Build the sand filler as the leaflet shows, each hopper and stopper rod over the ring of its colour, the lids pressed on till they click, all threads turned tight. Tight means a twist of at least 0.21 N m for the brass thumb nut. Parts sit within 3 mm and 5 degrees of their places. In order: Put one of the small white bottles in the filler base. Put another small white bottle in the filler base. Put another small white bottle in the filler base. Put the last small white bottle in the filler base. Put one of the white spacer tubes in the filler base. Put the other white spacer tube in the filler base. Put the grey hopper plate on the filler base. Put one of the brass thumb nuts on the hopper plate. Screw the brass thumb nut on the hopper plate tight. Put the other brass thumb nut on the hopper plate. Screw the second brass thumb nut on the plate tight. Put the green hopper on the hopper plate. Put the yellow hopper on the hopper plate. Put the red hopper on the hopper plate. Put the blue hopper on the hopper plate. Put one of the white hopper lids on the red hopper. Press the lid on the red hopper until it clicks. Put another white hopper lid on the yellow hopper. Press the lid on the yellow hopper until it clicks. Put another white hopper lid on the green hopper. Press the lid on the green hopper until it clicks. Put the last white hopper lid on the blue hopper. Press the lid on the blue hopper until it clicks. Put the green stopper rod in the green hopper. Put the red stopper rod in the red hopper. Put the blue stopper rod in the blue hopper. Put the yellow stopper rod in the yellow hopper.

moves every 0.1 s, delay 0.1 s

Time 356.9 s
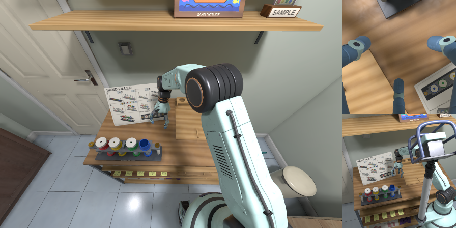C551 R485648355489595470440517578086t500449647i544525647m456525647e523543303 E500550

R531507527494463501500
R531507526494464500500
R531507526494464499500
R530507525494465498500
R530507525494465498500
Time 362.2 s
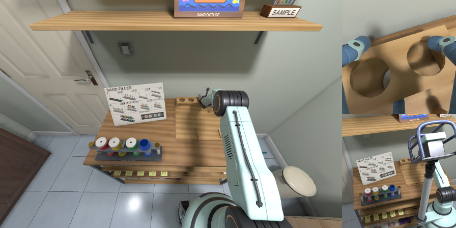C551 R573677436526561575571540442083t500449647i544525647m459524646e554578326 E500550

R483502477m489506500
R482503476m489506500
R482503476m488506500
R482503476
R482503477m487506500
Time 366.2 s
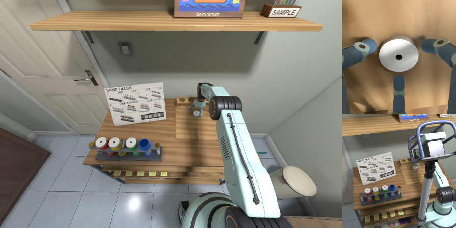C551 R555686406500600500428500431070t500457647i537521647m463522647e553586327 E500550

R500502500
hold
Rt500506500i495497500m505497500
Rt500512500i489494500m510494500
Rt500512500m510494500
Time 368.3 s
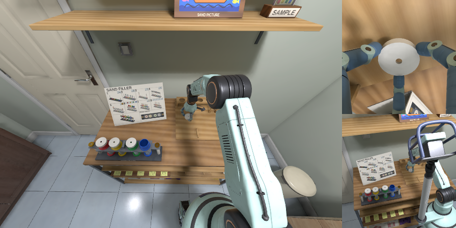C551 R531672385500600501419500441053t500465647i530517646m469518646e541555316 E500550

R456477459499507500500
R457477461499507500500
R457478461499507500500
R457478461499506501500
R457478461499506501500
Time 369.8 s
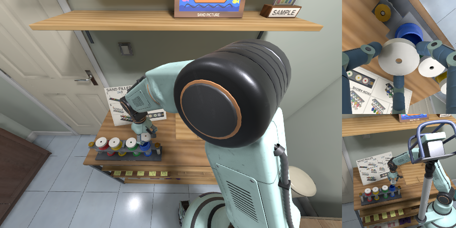C551 R463638323500600501403500475054t500465647i530517646m469517646e515523275 E500550

R495518497
R499511500499500500500
hold
R501500500
hold
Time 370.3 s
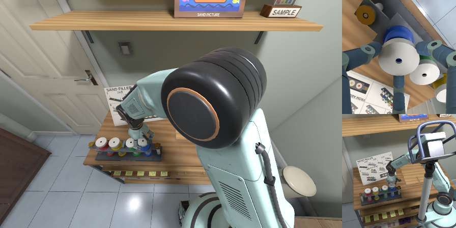C551 R460644320500600500403500476054t500465647i530517646m469517646e512526276 E500550

R500501500501500501500
R501503500503500502500
R502505499505500504500
R502506499505500505500
R502507499505500505500
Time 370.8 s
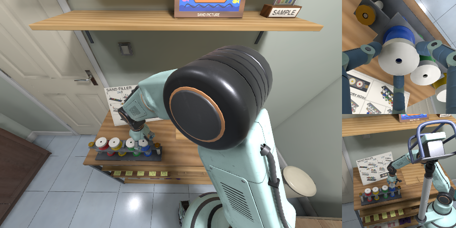C551 R460645320497600504403498476054t500465647i530517646m469517646e513525275 E500550

R502506499
R500505500501500501500
R499504502
R498502503
R498501502497500497500
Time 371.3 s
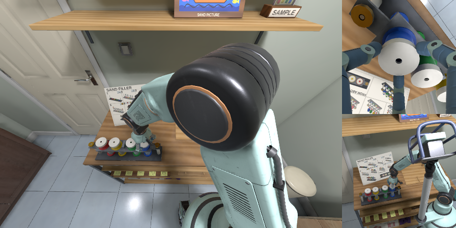C551 R461648320492599509403495476054t500465647i530517646m469517646e513524275 E500550

R498502501494500495500
R498503501495500495500
R499503501496500496500
R501503500
hold
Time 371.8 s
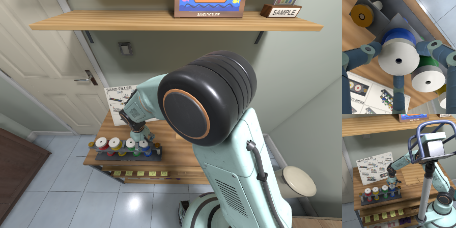C551 R460649321499600501403500476054t500465647i530517646m469517646e510528278 E500550

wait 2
Rt500503499i497499499m503498499
Rt500501500i499500500m501500500
Rt500498500i502501500m498501500
Rt500496500i503501500m497502500
Ri503501500
Ri502501500
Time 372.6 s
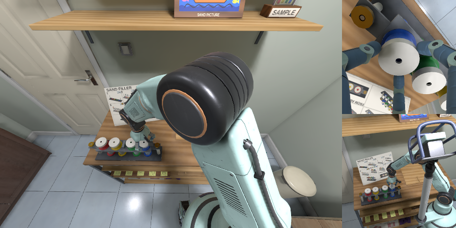C551 R460650321499600501403500476058t500463647i532518647m468518646e510528278 E500550

Ri501501500
hold
R500496500
R500489500
R500487500t500505500i495498500m504498500
hold
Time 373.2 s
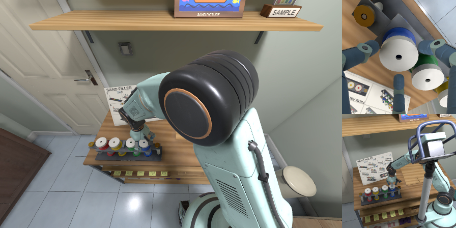C551 R460647321499600501403500476062t500461647i533519647m466519646e511527278 E500550

Rt500505500m504498500
Rt500505500i496498500m504498500
Rt500505500i496497500m504498500
Rt500505500i496497500m504498500
Rt500505500i496497500m504498500
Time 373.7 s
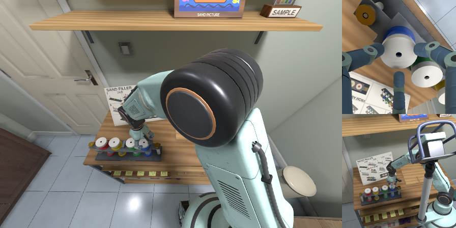C551 R460646321499600501403500476045t500470647i526515647m473516646e511526277 E500550

Rt500505500i496498500m504498500
Rt500505500i496498500m504498500
Rt500505500i496498500m504498500
Rt500505500i496498500m504497500
Rt500505500i496498500m504497500
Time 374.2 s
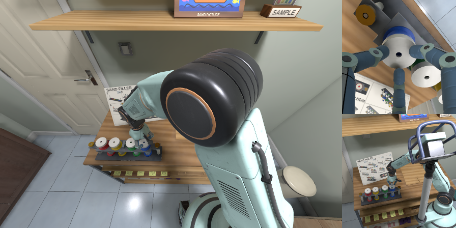C551 R460646321500600501403500476033t500477647i521512647m477513646e511527277 E500550

Rt500505500i496498500m504497500
Rt500505500i496498500m504498500
Rt500505500i496498500m504498500
Rt500505500i496497500m504498500
Rt500505500i496497500m504498500
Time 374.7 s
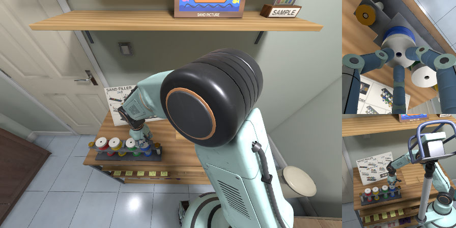C551 R460646321499600501403500476020t500485647i516509647m483510647e511527277 E500550

Rt500505500i496497500m504498500
Ri495498500m504498500
Ri496498500m504497500
Rm504497500
Rt500503499i497498498m503498498
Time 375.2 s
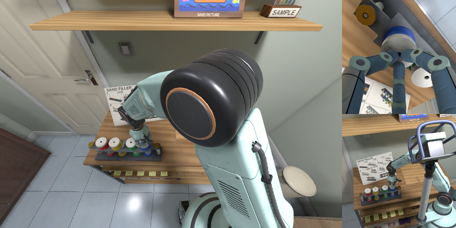C551 R460646321500600501403500476007t500490647i510506647m488507647e511527277 E500550

R500502500t500499500i499499500m502499500
R500505500t500499500
R500508500
R500509500
R500513500i500501500m501500500
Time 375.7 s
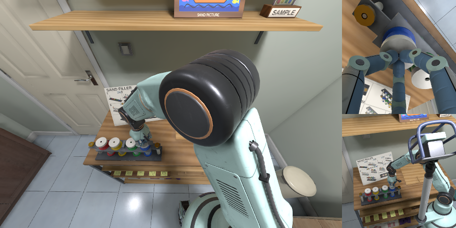C551 R460647321499600501403500476004t500490646i509504646m491505646e511527278 E500550

R500516500
R500517500
R500518500t500502499i496498498m504498498
Rt500507497i490494495m511494495
R500518500t500513493i483490489m518490489
